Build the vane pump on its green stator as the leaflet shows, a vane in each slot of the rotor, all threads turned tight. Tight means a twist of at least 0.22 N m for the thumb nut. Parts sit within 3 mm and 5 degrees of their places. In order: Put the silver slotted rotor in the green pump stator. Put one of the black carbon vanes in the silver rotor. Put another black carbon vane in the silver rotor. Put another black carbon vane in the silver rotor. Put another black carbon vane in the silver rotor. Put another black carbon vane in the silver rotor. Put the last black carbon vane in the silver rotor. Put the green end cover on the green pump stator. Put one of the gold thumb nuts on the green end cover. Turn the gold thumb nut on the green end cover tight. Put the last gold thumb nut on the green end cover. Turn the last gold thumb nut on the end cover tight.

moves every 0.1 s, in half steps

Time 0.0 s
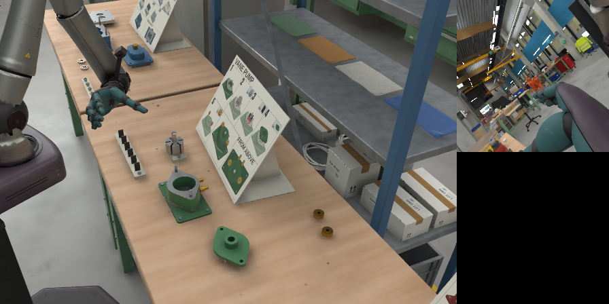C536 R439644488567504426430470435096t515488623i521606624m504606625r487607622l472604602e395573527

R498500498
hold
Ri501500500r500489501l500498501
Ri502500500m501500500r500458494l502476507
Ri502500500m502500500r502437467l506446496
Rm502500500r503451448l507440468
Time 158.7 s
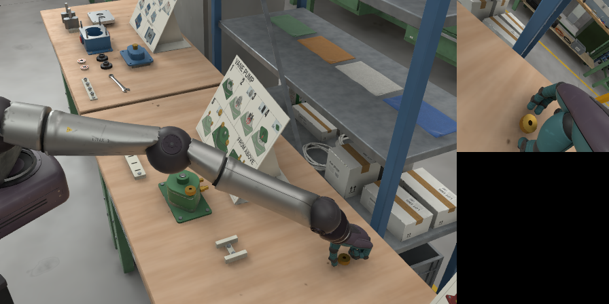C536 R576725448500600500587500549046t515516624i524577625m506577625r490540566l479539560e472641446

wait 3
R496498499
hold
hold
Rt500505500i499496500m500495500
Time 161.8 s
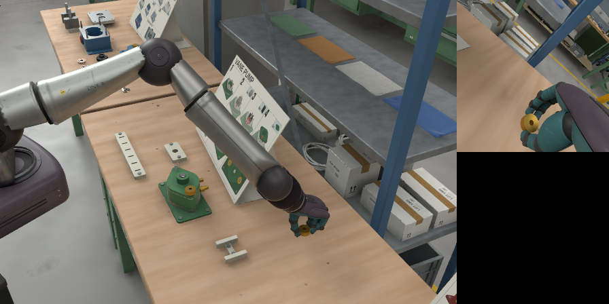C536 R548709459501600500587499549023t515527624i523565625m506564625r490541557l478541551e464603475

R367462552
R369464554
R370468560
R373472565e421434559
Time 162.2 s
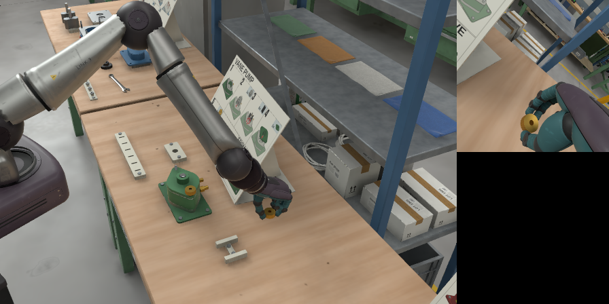C536 R526703468501600500587499549023t515527624i523565625m506564625r490542556l478541551e453588484

R376476570
R379480574
R380482581
R384488585e407462557
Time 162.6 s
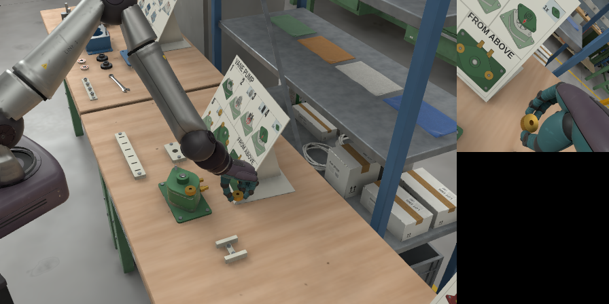C536 R506700481500600500587499549023t515527624i523565625m506564625r490542556l478541551e440579494

R387492590e403472558
R390494592e399478557
R394498595
R396498597500500500500
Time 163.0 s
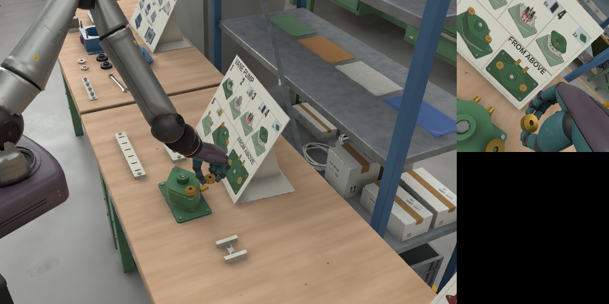C536 R488699496500600500587500549023t515527624i523565625m506564625r490542556l478541551e423575504

R397500600
R398502598
R402502597e386500535
R415510581
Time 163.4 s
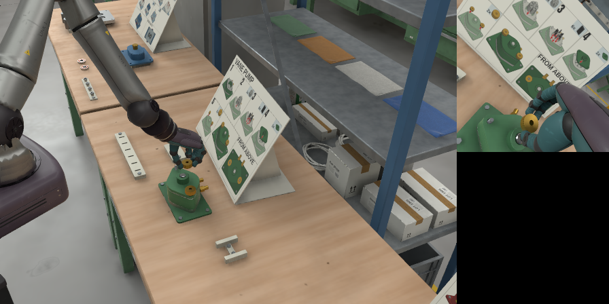C536 R472699513500600500587500549023t515527624i523565625m506564625r490542556l478541551e405573510

R441522557
R466530533500480500500
R487524514500438500500e543522508
R497512504500396500500e587514491
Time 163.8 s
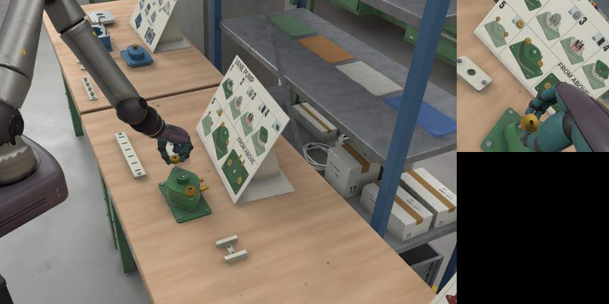C536 R464703521501600499581500558023t515527624i523565625m506564625r490542556l478541551e399577514

R501502496500372502500e607514480
R499498494502362502500
R497498493502358502500
R497498491502358502500e581542492
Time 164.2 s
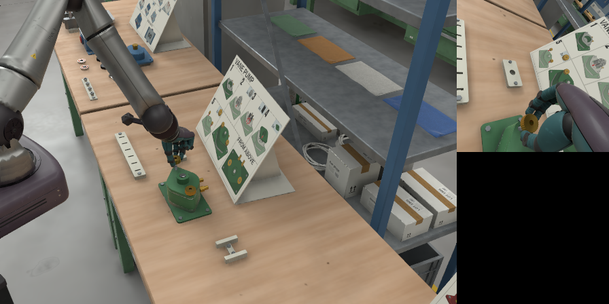C536 R464704522501600500520500598023t515527624i523565625m506564625r490542556l478541551e415580512

R499498492500358502500e563552501
R499498492500358502500e549558509
R499498492500358502500
R499498492500358502500
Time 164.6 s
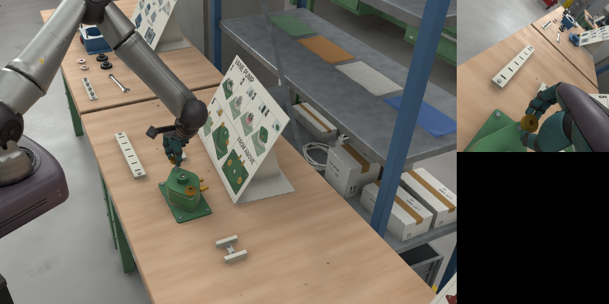C536 R464704522501600501443500582023t515527624i523565625m506564625r490542556l478541551e423588512

R501498492498358502500
R503498494498358502500
R503498496498358502500
R501498496498358502500t500514497r500501499l500501499
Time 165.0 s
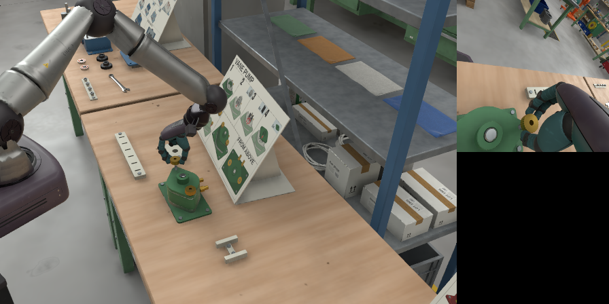C536 R464704521501600501401500516023t515527624i523565625m506564625r490542556l478541551e424597516

R501498496500358502500
R500496498500358500500
R500496498500358500500
R500496500498358500500e398516537
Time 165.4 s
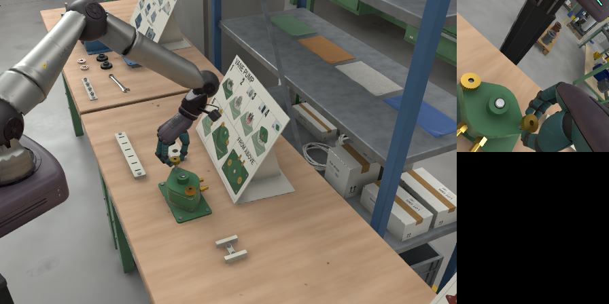C536 R464704521500600501420501440023t514527624i523565625m506565625r490543555l478542550e416601521

R500498498498358500500e367532542
R500498498498358500500e343546540
R500496498498358500500e328550529
R500494498498378498500e349540514
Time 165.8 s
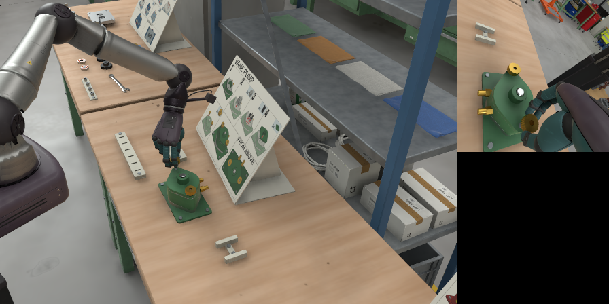C536 R464704521499600501488501401023t514527624i523565625m506565625r490543555l478542550e393606527

R500494498498420498500
hold
hold
hold
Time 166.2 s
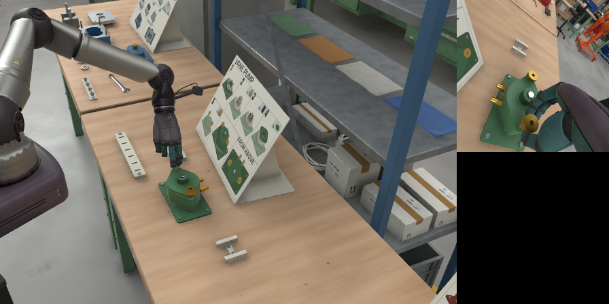C536 R464704521499600500522500402023t514527624i523565625m506565625r490543555l478542550e381609528

hold
Rt502514496
hold
R503498496
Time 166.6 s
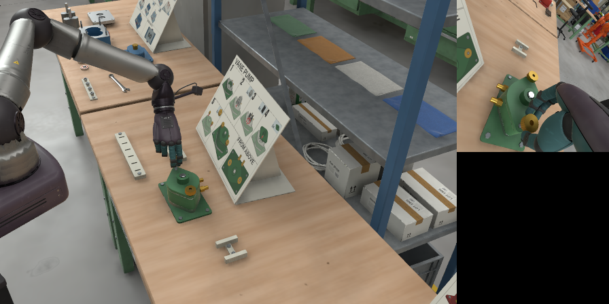C536 R464704521500600500523500403023t514527624i523565625m506565625r490543555l478542550e380609528

R503498494
hold
hold
hold
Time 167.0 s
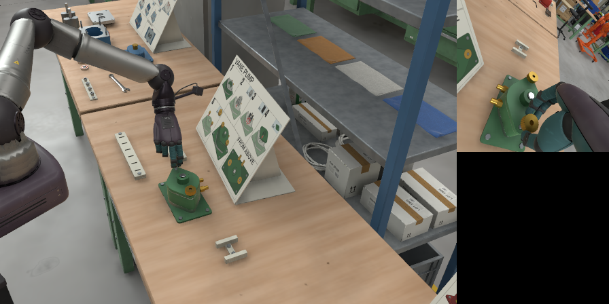C536 R464704521500600500522500403023t514527624i523565625m506565625r490543555l478542550e380609528

R500508498
R500514498
R498522498
R498520498
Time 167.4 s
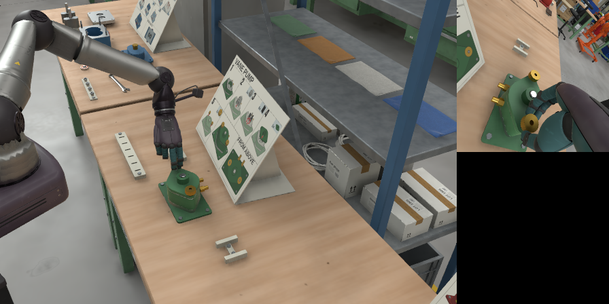C536 R464706521500600500522500403023t514527624i523565625m506565625r490543555l478542550e381611528

R498516498
hold
hold
R500500498
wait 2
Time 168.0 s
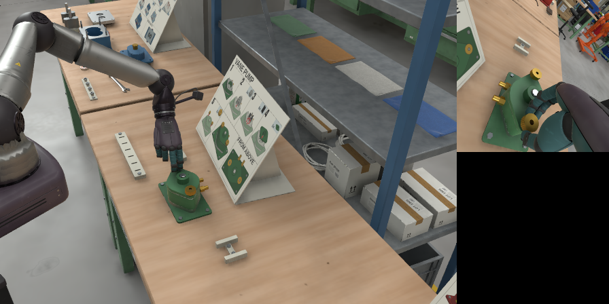C536 R464708521500600500522500403023t515527624i523565625m506565625r490543555l478542550e381612528

R500500498500544500500t503515496i499492498m500491497
R500500498502588500500t503516496
R500502498500624500500
R500500498500636500500
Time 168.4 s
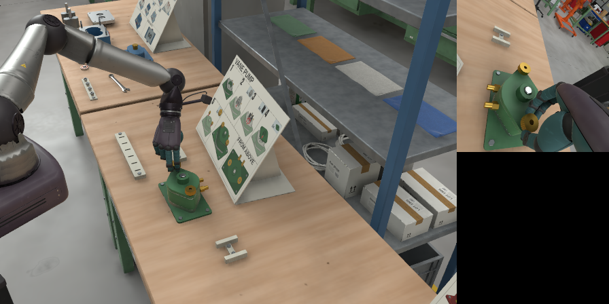C536 R464708521500600500485500401022t515528624i524565625m506564625r490543555l478542550e391614529

R500500498500640500500
R500500498502640500500
R500500498502640502500
R500500498502640502500
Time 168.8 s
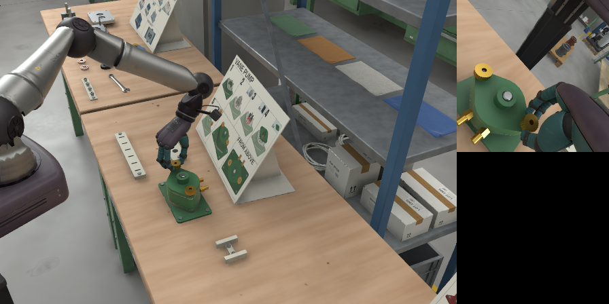C536 R464708521501600500419501441022t515527624i524565625m506564625r490543555l478542550e409614526

R500500498502642502500
R500500498502642500500
R500500498502642500500e536464480
R502500498502642500500
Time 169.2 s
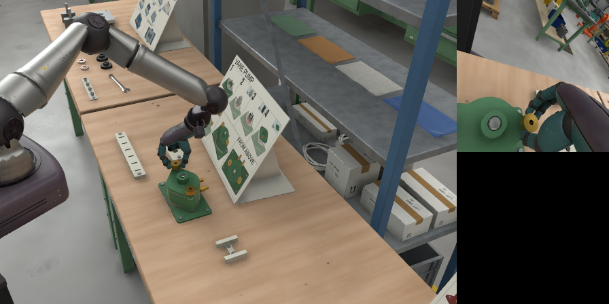C536 R464708521501600500402501517022t515527624i524565625m506564625r490543555l478542550e419609522

R500500498502642500500
R500500498502640500500
R500500498502640500500e481448493
R500500498500640500500
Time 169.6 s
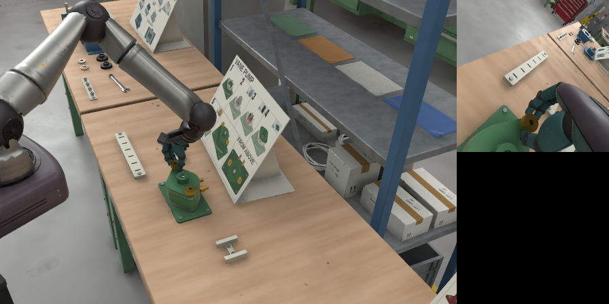C536 R464708521500600500444500583022t516527624i524564625m506563625r490543555l478542550e419600520

R500500498500640500500
R500500498500640500500e437450503
R501500496500640498500
R499500496500640498500t501517495m500494498
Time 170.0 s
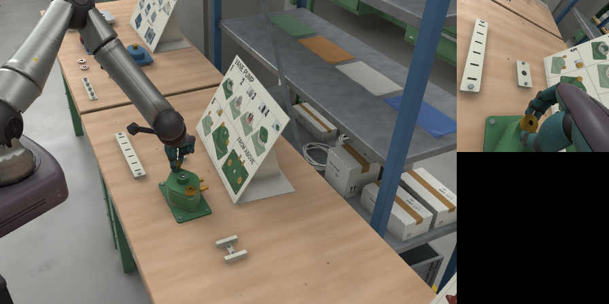C536 R465708521500600500521500598022t516526625i524564625m506563625r490543555l478542550e410592520

R499500496500640498500e398462504
R499500496500640498500
R499500496500640498500
R498500498500640500500
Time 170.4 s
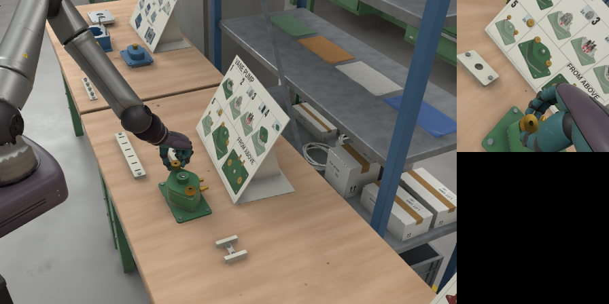C536 R465708521500600500585500553022t515526624i524563625m506563625r490543555l478542550e394586520

R498500498500640500500
R498500498498640500500
R498500500498640500500e453534516
R498500500498640500500
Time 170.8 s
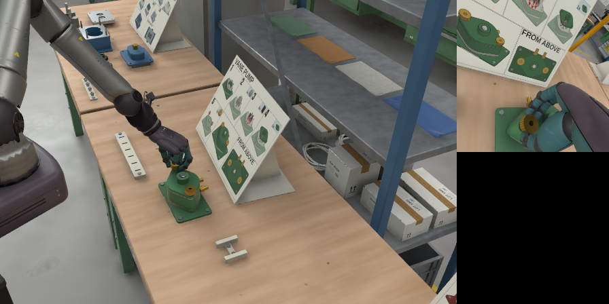C536 R465708521500600500597500476022t515526624i523563625m506563625r490543555l478542550e382588521

R498500500498640500500
R498500500498640500500
R498500500500640502500
R500500500500638502500
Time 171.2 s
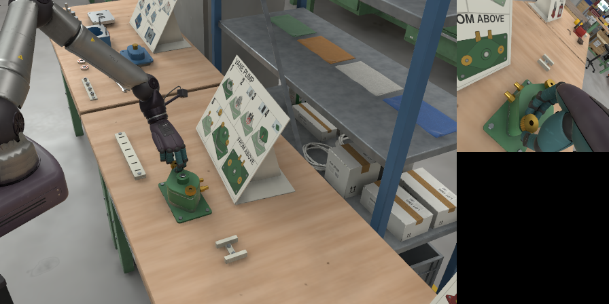C536 R464708520500600501550500413022t514526624i524564625m506563625r490543555l478542550e386595525

R500500500500638502500
R500500500500630502500
R502500500500594502500
R502500500500552502500
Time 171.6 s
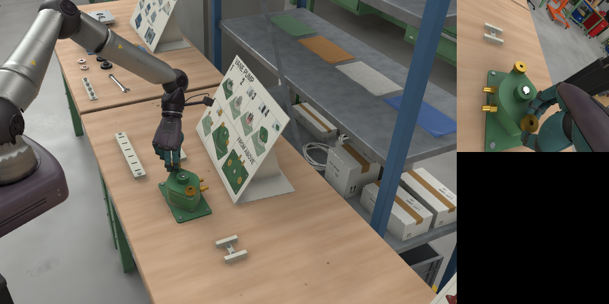C536 R464708521501600500479500402022t514527624i524564625m506564625r490543555l478542550e401602525

hold
hold
hold
hold
Rt502509498i499496499m500496498
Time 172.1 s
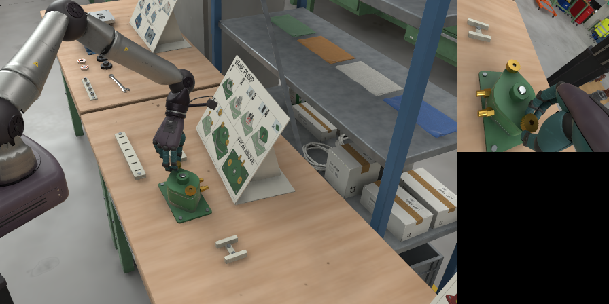C536 R464708521500600500471500404023t515527624i524565625m506564625r490543555l478542550e404603525

Rt500499500i500499500m500499500
Rt500498500i500502500m500502500
Rt500496500i500504500m500504500
Rt500494500i500507500m500509500r500499502l500499501
Rt500496500i500507500m500509499r500496503l501498505
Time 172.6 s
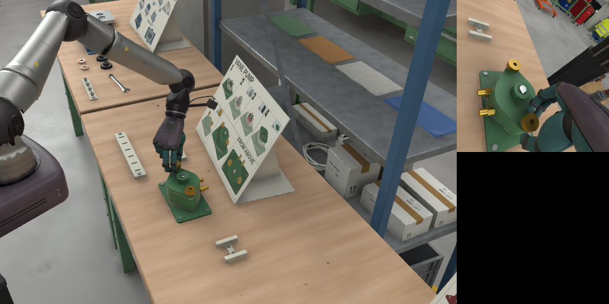C536 R464708521500600500471500404035t514522624i524571625m506571626r490542557l478542551e404603525

Ri500504500m500504499r500498506l500498504
Ri500501500r500499504l501498505
R501498496500476500500m500499500r500500503l501499504
R501498496500434500500r500500502l501499504
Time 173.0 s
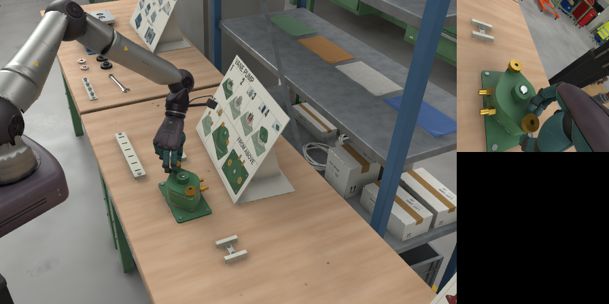C536 R464708521500600500477500403038t514520624i524573625m506573625r490540562l479539557e403603525

R498498498500394500500t501500500r500500502l500500502
R498498498500372500500r500500502l500500502
R498498498498362500500r500500502
R500498498498360500500r500500502
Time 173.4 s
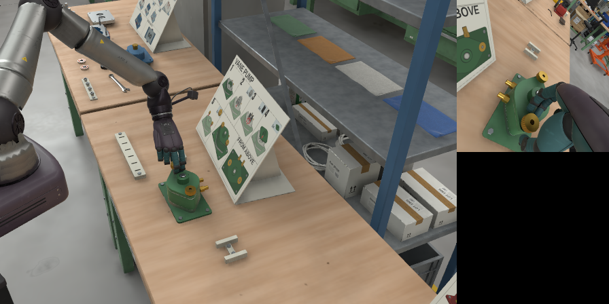C536 R464708521499600500536501407037t515520624i524573625m506571624r490540564l479539560e389597525

R503498496498358498500r500500502
R503500494500358498500m501504501
R501500494500358500500m501505502
R496498497500358500500
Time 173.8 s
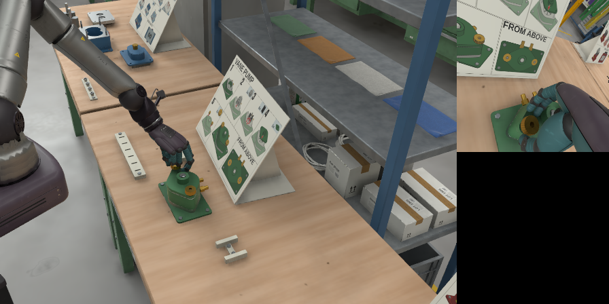C536 R465708521500600499596500471038t515521624i524573625m507574625r490540566l479539560e382589522

R496498499500360500500m500500501
R496500497502360500500m500499499e564486493
R496500497502360500500
R494500497502360500500
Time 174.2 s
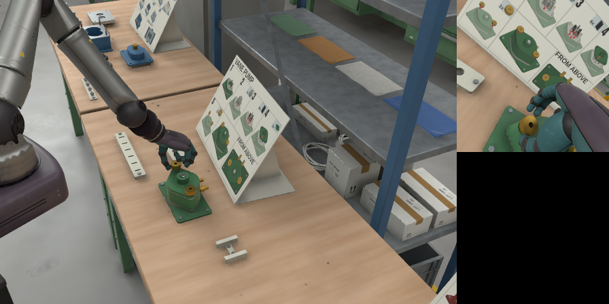C536 R465708521501600499587500549038t515520624i524573625m507573625r490540566l479539560e391586520

R494500497502360502500e606522496
R497500495502358502500
R497500493502358502500e605540494
R499500492502360502500
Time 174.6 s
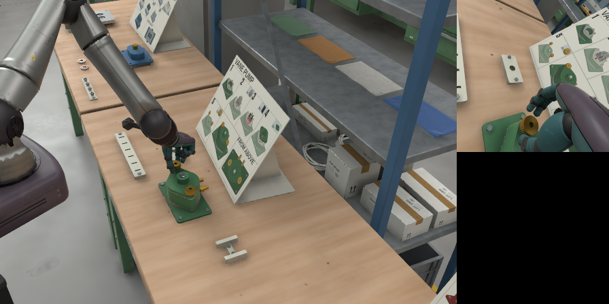C536 R465708522502600499525500597038t515520624i524573625m507573625r490540566l479539560e407590520

R499500492501360504500
R501498492499360504500e565556497
R501498492500360502500e548560502
R501498492500360502500e533562506
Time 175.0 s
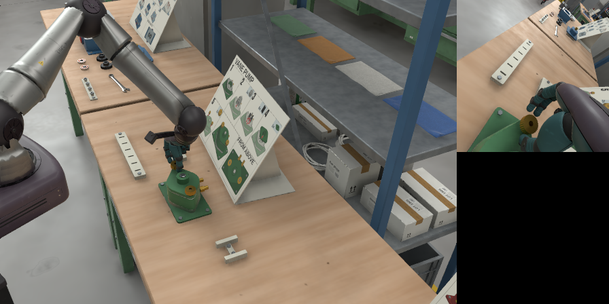C536 R464708522501600500448500586038t515520624i524573625m507573625r490540566l479539560e418598519

R501500494500360502500
R501500494500360502500
R501500496498360502500
R501500496498360500500
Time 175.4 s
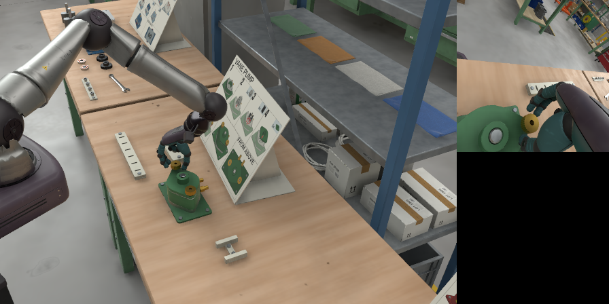C536 R464708521500600501403500523038t515520624i524573625m507573625r490540566l479539560e420607521

R500500498498360500500
R500498498500360500500
R500500498500360502500
R500498498498360500500
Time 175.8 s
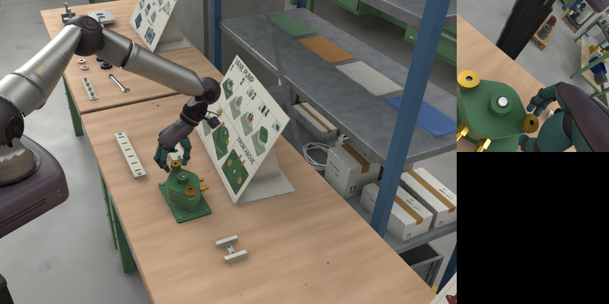C536 R464708521500600501416500446038t515520624i524573625m507573625r490540566l479539560e413612525

R500500498498360500500e398522527
R500498500498360500500
R500498500498360500500
R500498498500360500500
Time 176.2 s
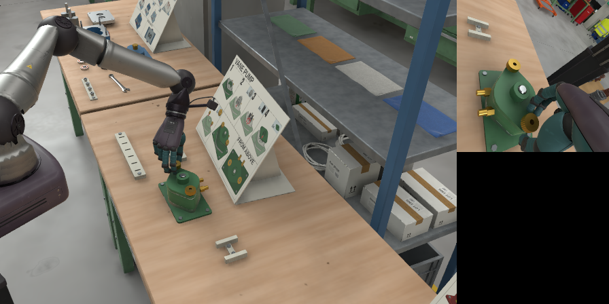C536 R464708521499600500471500404038t515520624i524573625m507573625r490540566l479539560e395614528

R500498498500384498500
R500496498498426498500
hold
hold
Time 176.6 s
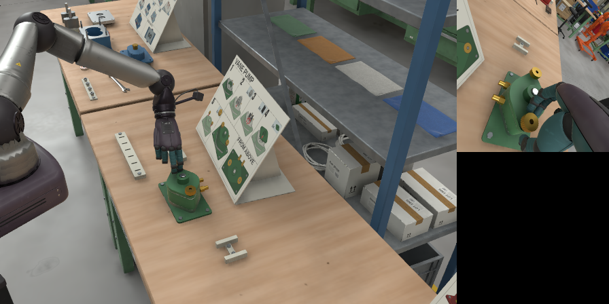C536 R464708521499600499522500402038t515520624i524573625m507573625r490540566l479539560e382612529

R503500496
R501500496
Rt500504500i500496500m500496500
R500500498502500500500
Rt500504500i500495500m500496500
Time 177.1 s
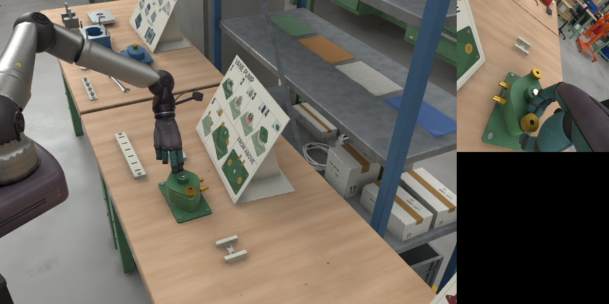C536 R464708521500600499522499403032t515523624i524570625m507570625r490540566l479539560e381612529

Rt500503500i500496500m500496500
Rt500503500i500496500m500496500
Rt499503500i500495500m500496500
Rt499503500i500498500m500501500
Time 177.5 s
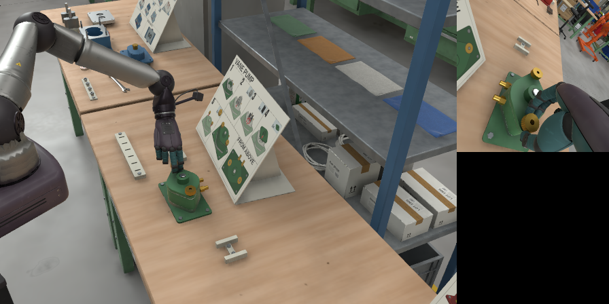C536 R464708521500600500522500403025t515526624i524566626m507567625r490540566l479539560e381612529

Rt500503499m499499499l500500499
Rt501509498i499496499m499495499r500500498l500500498
Rt501515496i498492498m499492498r500500497l501500497
R501498496500506500500t501515496i498492497m500492497
R501498496500544500500t501516496i499490497m500491497r500500497l501501497
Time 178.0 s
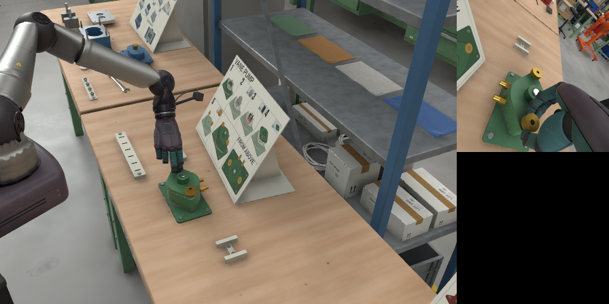C536 R464708521500600500520500402022t515528624i523565625m506565625r490540563l479539557e382612529

R498500498500588500500m500492497r500500497
R500500498500620500500i499491498r500500497l500500498
R500498498500634500500r500500497l500500498
R500498498500638502500
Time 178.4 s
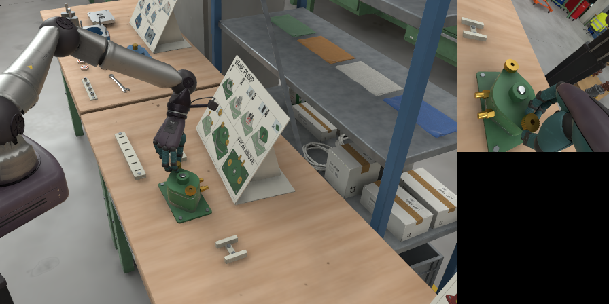C536 R464708521501600500457500410022t514528624i524565625m506565625r491540560l479540554e396615528

R498498498502640502500t503516495r500501497l500501498
R498500498502640502500
R498498498502640500500
R500498498502640500500r499501499l500501499
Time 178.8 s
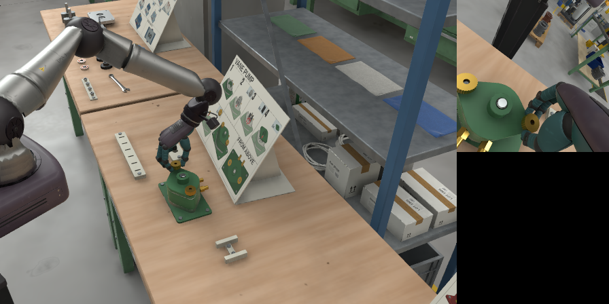C536 R464708521501600500405501468022t515528624i524564625m506565625r491541557l479541552e413613525

R500498500502640500500
R500498498502640500500
R500498498502640500500m500493498r500501499l500501499
R500500498502640500500
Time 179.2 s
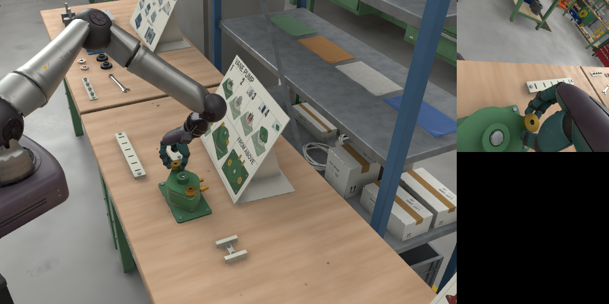C536 R464708521501600500411501546022t515528624i524564625m506565625r490542556l478542551e420607521

R500498500502640500500e494450489
R500498498502640500500
R502498498502640500500
R500498498500640500500e451448500
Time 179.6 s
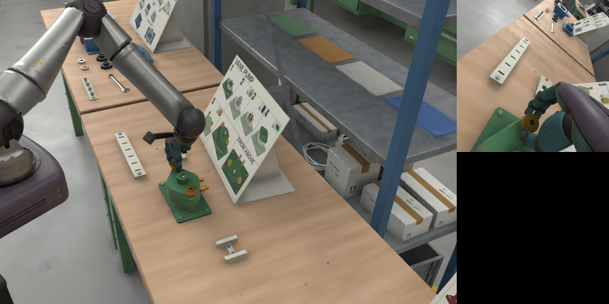C536 R464708521500600500471500596022t516527624i524564625m506564625r490542556l478542551e418598519

R500498498500640500500
R500498498500640498500
R500498498500640498500e410458506
R500498498500640498500
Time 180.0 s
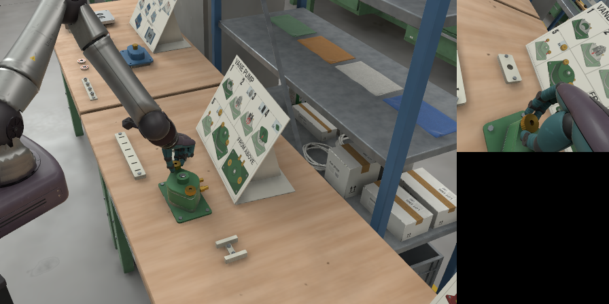C536 R465708521500600500549500587022t516527624i524564625m506564625r490542556l478542551e407590519

R500498498500640498500e391474507
R501498496500640498500
R501498496500640500500
R498498498500640500500
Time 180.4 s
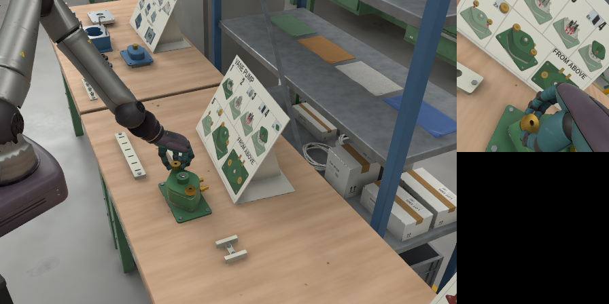C536 R465709521500600501597500525022t516526624i524563625m506563625r490542556l478542551e391585520

R498498498498640500500
R498498500498640500500e447538515
R498498500498640500500
R498498500498638500500
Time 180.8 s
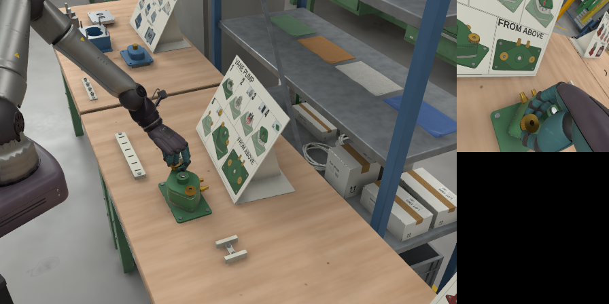C536 R464709521500600501585500448022t515527624i524563625m506563625r490542556l478542551e382590522

R498498500498638500500
R500500500498638502500
R500500500500640502500
R500500500500640502500
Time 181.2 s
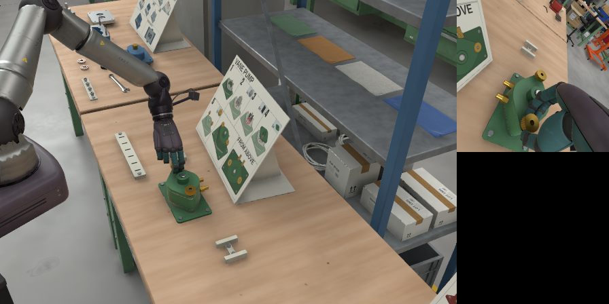C536 R464709521500600501522500402022t515527624i524564625m506564625r490542556l478542551e389599526

R500498500500632502500
R500498500500594502500
hold
R500498498500518502500
